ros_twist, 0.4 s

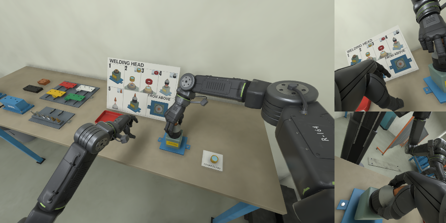R 502 -81 125, 0 0 -100, -66 75 0, 45, tips 13 11 104, 20 68 105, 5 68 105, -8 35 47, -19 35 42. L 505 89 141, 20 -36 -91, -95 16 -28, 37, tips 13 -5 105, 12 -73 106, 5 -37 63, -9 -34 56, -18 -33 50. Base. Head -6 45. Camera 136 -9 603, 70 -7 -71, -11 -99 0

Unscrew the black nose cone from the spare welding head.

right_twist: {linear: {x: -0.001, y: 0.001, z: 0.000}, angular: {x: 0.00, y: 0.00, z: -0.19}}
right_gripper: {position: 0.048}
right_thumb: {thumb_x: 0.001, thumb_y: -0.051, thumb_z: 0.008}
right_index: {index_x: 0.003, index_y: 0.023, index_z: 0.002}
right_middle: {middle_x: 0.000, middle_y: 0.026, middle_z: 0.005}
right_ring: {ring_x: 0.000, ring_y: 0.001, ring_z: -0.001}
right_little: {little_x: 0.000, little_y: 0.000, little_z: 0.000}
left_twist: {linear: {x: -0.001, y: 0.000, z: 0.000}, angular: {x: 0.00, y: 0.00, z: 0.00}}
left_gripper: {position: 0.037}
left_thumb: {thumb_x: 0.000, thumb_y: 0.000, thumb_z: 0.000}
left_index: {index_x: 0.000, index_y: 0.000, index_z: 0.000}
left_middle: {middle_x: 0.000, middle_y: 0.000, middle_z: 0.000}
left_ring: {ring_x: 0.000, ring_y: 0.000, ring_z: 0.000}
left_little: {little_x: 0.000, little_y: 0.000, little_z: 0.000}
cmd_vel: {linear: {x: 0.000, y: 0.000}, angular: {z: 0.000}}
head: {pan: 0.00, tilt: 0.00}
